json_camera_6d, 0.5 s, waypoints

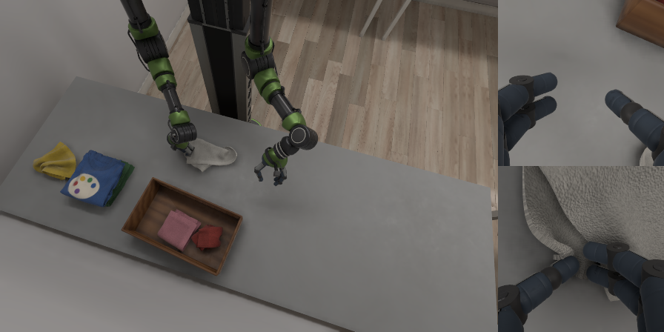R -307 -71 1126, 4 36 93, 93 32 -17, 4, tips 0 -10 143, 12 10 145, -12 12 145. L 78 52 904, -13 69 71, -99 -15 -3, 42, tips 0 30 146, 12 -29 146, -12 -29 147. Base. Camera 1835, 1 -34 -94
{"right": {"position": [-0.307, -0.071, 1.126], "rotation": [0.361, -0.876, 0.318, 0.931, 0.323, -0.168], "gripper": 0.004, "thumb": [0.000, -0.010, 0.143], "index": [0.012, 0.010, 0.145], "middle": [-0.012, 0.012, 0.145]}, "left": {"position": [0.078, 0.052, 0.904], "rotation": [-0.082, 0.710, -0.699, -0.989, -0.147, -0.033], "gripper": 0.042, "thumb": [0.000, 0.030, 0.146], "index": [0.012, -0.029, 0.146], "middle": [-0.012, -0.029, 0.147]}, "base": [0.000, 0.000, 0.000]}

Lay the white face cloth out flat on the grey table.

{"right": {"position": [-0.313, -0.073, 1.126], "rotation": [0.362, -0.876, 0.319, 0.931, 0.323, -0.169], "gripper": 0.043, "thumb": [0.000, -0.032, 0.145], "index": [0.012, 0.031, 0.147], "middle": [-0.012, 0.031, 0.146]}, "left": {"position": [0.078, 0.052, 0.904], "rotation": [-0.096, 0.711, -0.697, -0.988, -0.156, -0.022], "gripper": 0.041, "thumb": [0.000, 0.030, 0.146], "index": [0.012, -0.029, 0.147], "middle": [-0.012, -0.029, 0.147]}, "base": [0.000, 0.000, 0.000]}
